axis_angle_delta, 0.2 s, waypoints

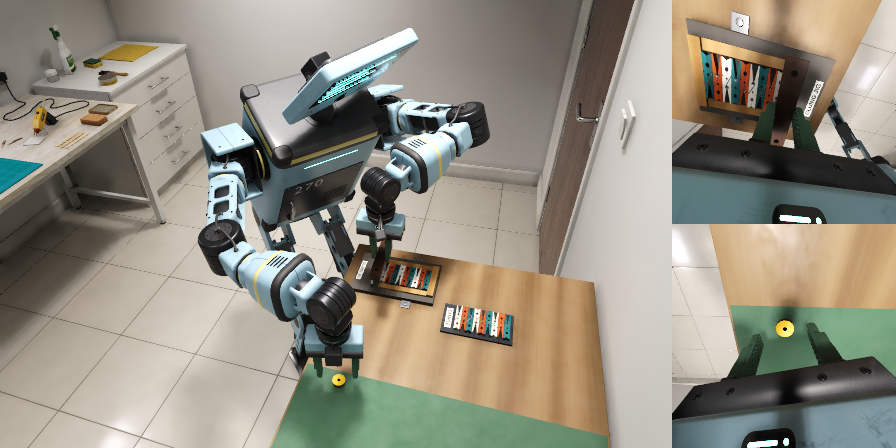R 668 -278 45, -1 0 -100, 56 83 -1, 62. L 446 -21 76, -1 1 -100, -74 -68 0, 25. Base. Camera 1226 -538 913, -70 36 -62, 50 87 -6

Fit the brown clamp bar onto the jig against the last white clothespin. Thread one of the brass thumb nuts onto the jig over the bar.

right position: 0.1 0.0 -1.1; rotation: 0.06 -0.21 0.98 2.7
left position: -0.3 -1.0 -0.9; rotation: -0.42 -0.05 -0.91 0.5; gripper: 1.4
base: 0.0 0.0 0.0
